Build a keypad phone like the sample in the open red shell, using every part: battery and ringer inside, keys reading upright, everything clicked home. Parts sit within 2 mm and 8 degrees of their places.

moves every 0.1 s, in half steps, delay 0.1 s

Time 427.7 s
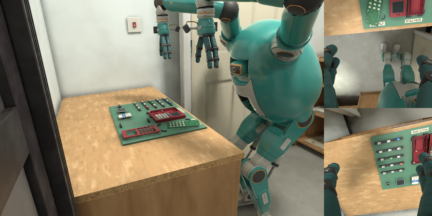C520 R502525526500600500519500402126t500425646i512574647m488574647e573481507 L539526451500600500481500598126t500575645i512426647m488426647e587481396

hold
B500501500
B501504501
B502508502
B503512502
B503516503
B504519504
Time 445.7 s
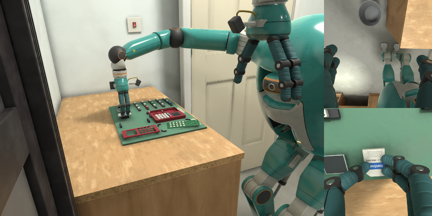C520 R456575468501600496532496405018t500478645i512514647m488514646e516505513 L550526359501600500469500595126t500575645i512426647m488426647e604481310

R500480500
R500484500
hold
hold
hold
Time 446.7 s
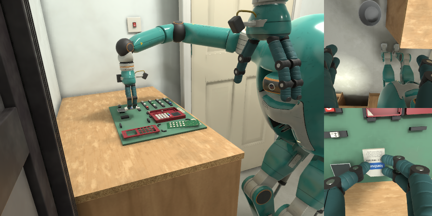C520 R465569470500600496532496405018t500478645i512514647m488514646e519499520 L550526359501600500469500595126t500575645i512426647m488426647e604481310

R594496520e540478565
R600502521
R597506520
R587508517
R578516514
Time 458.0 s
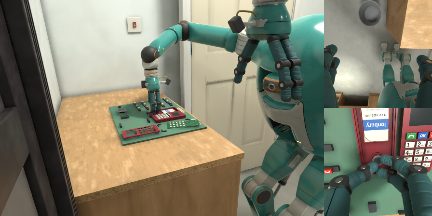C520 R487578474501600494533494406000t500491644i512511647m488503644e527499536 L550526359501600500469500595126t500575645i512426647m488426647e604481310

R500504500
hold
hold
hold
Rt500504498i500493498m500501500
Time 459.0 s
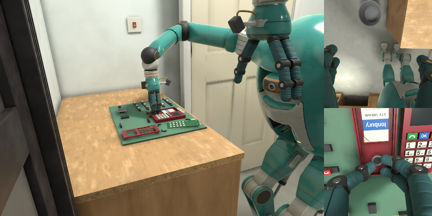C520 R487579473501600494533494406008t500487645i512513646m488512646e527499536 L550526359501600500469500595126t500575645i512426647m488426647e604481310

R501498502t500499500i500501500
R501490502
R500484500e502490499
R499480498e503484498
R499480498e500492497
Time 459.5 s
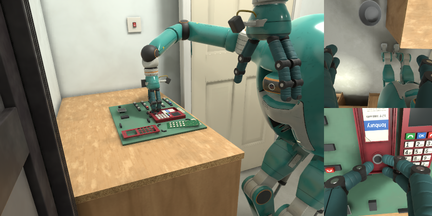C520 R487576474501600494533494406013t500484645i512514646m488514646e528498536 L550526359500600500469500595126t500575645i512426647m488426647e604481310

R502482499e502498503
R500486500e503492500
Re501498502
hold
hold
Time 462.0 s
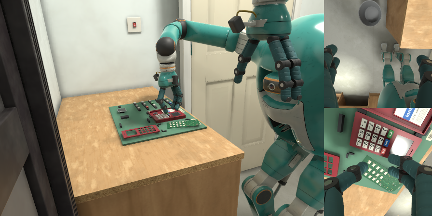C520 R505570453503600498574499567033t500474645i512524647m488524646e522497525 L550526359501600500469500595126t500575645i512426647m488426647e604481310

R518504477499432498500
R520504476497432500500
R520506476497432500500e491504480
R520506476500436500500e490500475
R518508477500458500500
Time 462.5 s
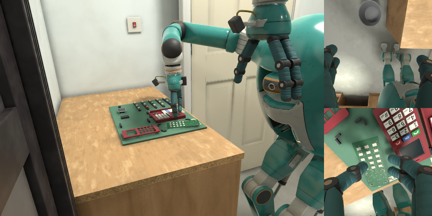C520 R510571446504600499518500598033t500474645i512524647m488524646e519499520 L550526359501600500469500595126t500575645i512426647m488426647e604480310

R515512480500480500500
R509508489
hold
hold
hold
R499514498502500499500
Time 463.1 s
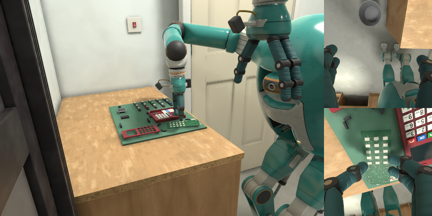C520 R514573442504600500497500600033t500474645i512524647m488524646e517500515 L550526359501600500469500595126t500575645i512426647m488426647e604481310

R497528500
R497530500503500498500
R499522498
R500514500
R500508500
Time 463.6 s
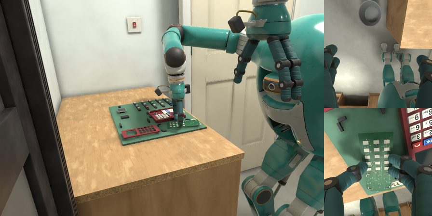C520 R513578442505600502497498600033t500474645i512524647m488524646e516503513 L550526359501600500469500595126t500575645i512426647m488426647e604481310

R500504500
hold
hold
Rt500504500i500495500m500495500
hold
Rt500504500
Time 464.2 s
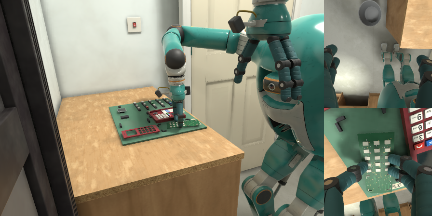C520 R513579442505600502497498600030t500475645i512523646m488523647e516503513 L550526359501600500469500595126t500575645i512426647m488426647e604481310

Rt500501500i500499500m500499500
Rt500504499i500497499m500497499
Rt500507498i500495499m500495499
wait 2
R500500500m500495498
R501492502
R501484502
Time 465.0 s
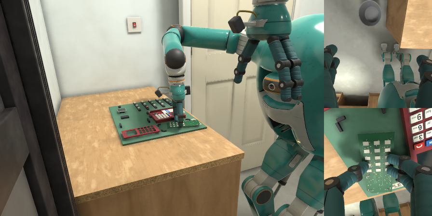C520 R513579442505600502497498600029t500476646i512522647m488522647e516503513 L550526359501600500469500595126t500575645i512426647m488426647e604481310

R500478500501502504500
R500478500500500507500
R500478500500500507500
R500482500
hold
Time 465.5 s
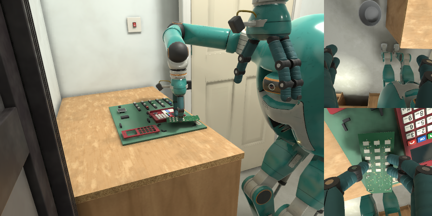C520 R513573442500600502497498600029t500476646i512522647m488522647e517500514 L550526359501600500469500595126t500575645i512426647m488426647e604481310

R500498500
hold
hold
R495494513498516501500
R489490527498536501500e509488528
R490490531500550500500e513488525
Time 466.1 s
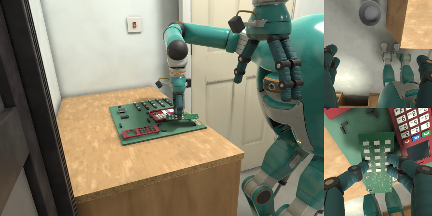C520 R512572444500600502507498600029t500476646i512522647m488522647e518499516 L550526359501600500469500595126t500575645i512426647m488426647e604481310

R490492531502560499500e513486525
R489494530502564499500
R488494528500564500500
R489498530500566500500
R491498528500566500500
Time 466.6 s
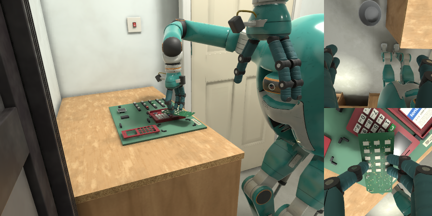C520 R509570453502600501561498580029t500476646i512522647m488522647e521496523 L550526359500600500469500595126t500575645i512426647m488426647e604481310

R491498528502564499500
R489498527502564499500
R489500527500566500500
R489500527500566500500e514494520
R491500526500564500500e515492521
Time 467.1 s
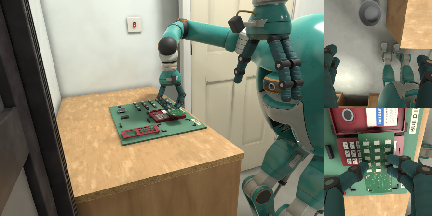C520 R506570460503600500596497528029t500476646i512522647m488522647e525496530 L550526359501600500469500595126t500575645i512426647m488426647e604481310

R491500526500564500500e515494521
R492502527502566499500
R491502526502566499500
R489504527500566500500
R488504525500566500500
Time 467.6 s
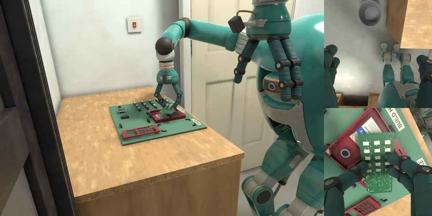C520 R504570467504600498594496467029t500476646i512522647m488522647e528495536 L550526359501600500469500595126t500575645i512426647m488426647e604481310

R491504526500564500500
R493506525500564500500
R493508525500566500500e515492514
R492510523500564500500e513496515
R490512521500554500500e510504515
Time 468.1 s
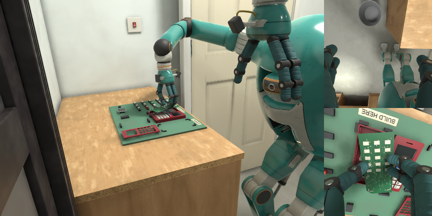C520 R501572474502600496556496418029t500476646i512522647m488522647e532495541 L550526359501600500469500595126t500575645i512426647m488426647e604481310

R492518520500544500500e507506510
R498522514500526500500e503506505
R499516506
R498508501
R500504500
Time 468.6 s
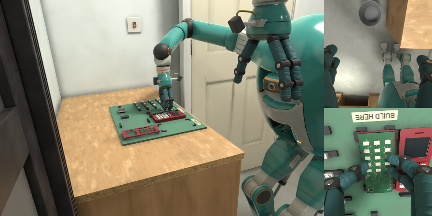C520 R500576478501600496532495405029t500476646i512522647m488522647e534496543 L550526359501600500469500595126t500575645i512426647m488426647e604481310

hold
hold
R500502500
R500504500499500498500
R500504500
R500504500
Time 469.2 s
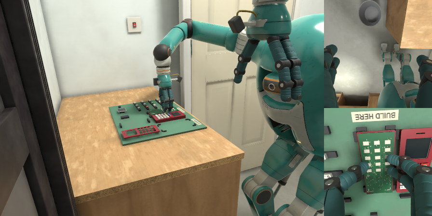C520 R500577478502600495532495406029t500476646i512522647m488522647e534497543 L550526359501600500469500595126t500575645i512426647m488426647e604481310

R500504500
R500504500
R500504500
R500504500
hold
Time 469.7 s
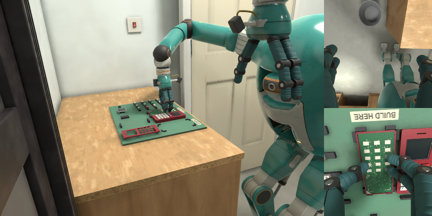C520 R500578478502600495532495406029t500476646i512522647m488522647e534497543 L550526359501600500469500595126t500575645i512426647m488426647e604481310

hold
Rt500506498
Rt500503499i500498499m500498499
R500500500t500499500i500501500m500501500
R500494500t500498500i500502499m500502500
R500484500
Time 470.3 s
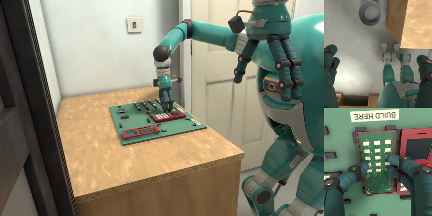C520 R500578478502600495532495406030t500476645i512523647m488523646e534497543 L550526359501600500469500595126t500575645i512426647m488426647e604481310

R500478500i500502500
R500478500i500501500
R500482500
R500488500
hold
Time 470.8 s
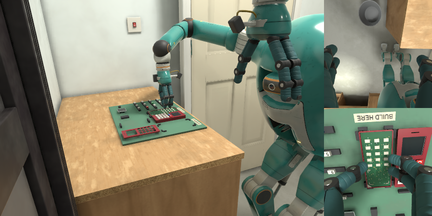C520 R500573478502600495532495406033t500474645i512525646m488524647e535496544 L550526359501600500469500595126t500575645i512426647m488426647e604481310

hold
hold
R481494504t500499500i500501500m500501500
R459488507
R441486510
R428488512
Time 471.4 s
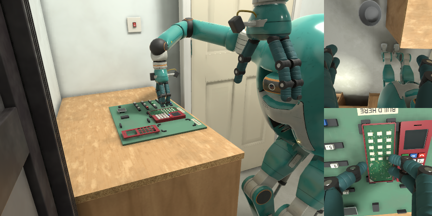C520 R497571479502600495532495406034t500474645i512525646m488525647e534495543 L550526359500600500469500595126t500575645i512426647m488426647e604481310

R415492515
R411494516501498502500e471502462
R408498515
R408498515
R415504515501500502500
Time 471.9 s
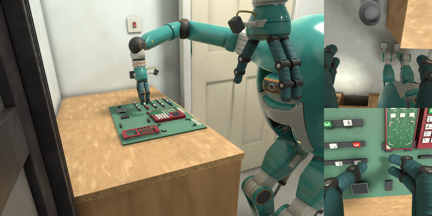C520 R472569483502600495533495406035t500473645i512525646m488525647e527497534 L550526359501600500469500595126t500575645i512426647m488426647e604481310

R421506513
R433508513
R448510509502500503500
R463512506
R475508503
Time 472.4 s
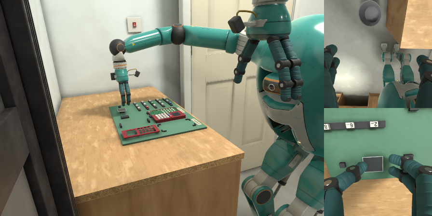C520 R453571486502600496533495406035t500473645i512525646m488525647e519503521 L550526359500600500469500595126t500575645i512426647m488426647e604481310

R487504502
hold
hold
hold
R500514500
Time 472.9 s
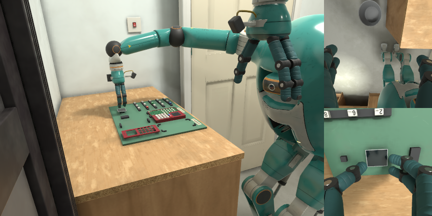C520 R449572486501600496533496406035t500473645i512525646m488525647e517505517 L550526359501600500469500595126t500575645i512426647m488426647e604481310

R498524501500502500500
R498526501
R500520500
R502514499
R500510500
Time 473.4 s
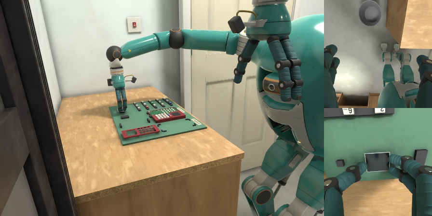C520 R449577487501600496533496406035t500473645i512525646m488525647e517507517 L550526359501600500469500595126t500575645i512426647m488426647e604481310

hold
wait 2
Ri500495500m500495500
hold
Rm500495500
Ri500495500m500495500
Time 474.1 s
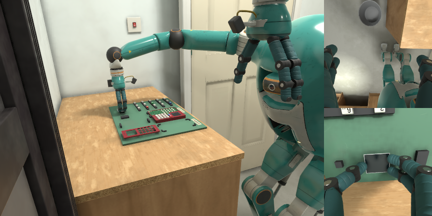C520 R449578486501600496533496406033t500473645i512523646m488523647e517507517 L550526359500600500469500595126t500575645i512426647m488426647e604481310

Ri500495500m500495500
Ri500499500m500499500
Rt500504499i500499499m500498499
Rt500507498i500497498m500496498
hold
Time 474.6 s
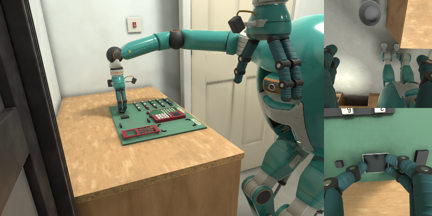C520 R449578486501600496533496406030t500473645i512520647m488520647e517507517 L550526359501600500469500595126t500575645i512426647m488426647e604481310

Ri500497499
R500498500
R500492500
R500486500m500497499
R500480500
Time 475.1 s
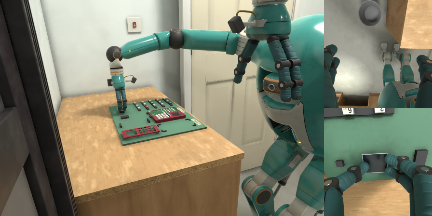C520 R449577487501600496533496406026t500476644i512519646m488519646e517507517 L550526359501600500469500595126t500575645i512426647m488426647e604481310

R500478500
R500480500
R500484500
hold
hold
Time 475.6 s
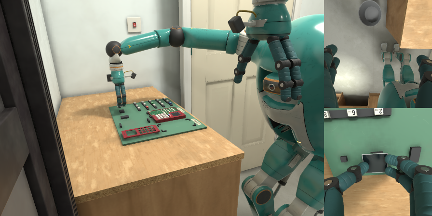C520 R449572486501600496533496406026t500476644i512519646m488519646e517505518 L550526359501600500469500595126t500575645i512426647m488426647e604481310

hold
R517496496
R534490489
R549486486
R561488479
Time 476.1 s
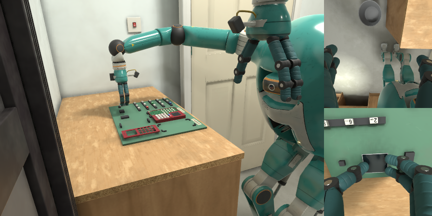C520 R453571485501600496533496406026t500476644i512519646m488519646e519503521 L550526359501600500469500595126t500575645i512426647m488426647e604481310

R575492475
R583496472500500497500e524474534
R585500472
R584506470
R576512476500498497500
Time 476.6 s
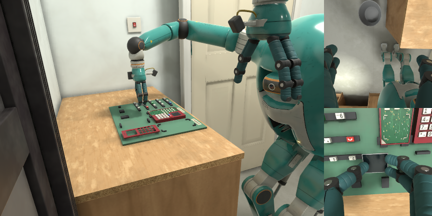C520 R473569478501600497533497406026t500476644i512519646m488519646e525496532 L550526359500600500469500595126t500575645i512426647m488426647e604481310

R564514480
R547520484
R532524487499500498500
R517522493
R506518498
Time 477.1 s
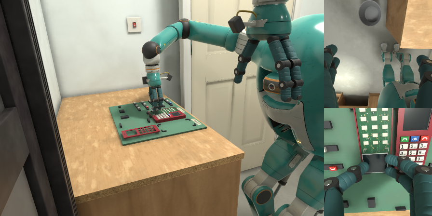C520 R489574473502600497533497406026t500476644i512519646m488519646e528497536 L550526359501600500469500595126t500575645i512426647m488426647e604481310

hold
R500504500
hold
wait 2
R500504500
hold
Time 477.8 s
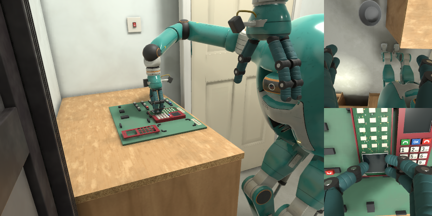C520 R490576473502600497533496406026t500476644i512519646m488519646e528497536 L550526359501600500469500595126t500575645i512426647m488426647e604481310

R500504500
hold
R500502500
R500502500
R500502500
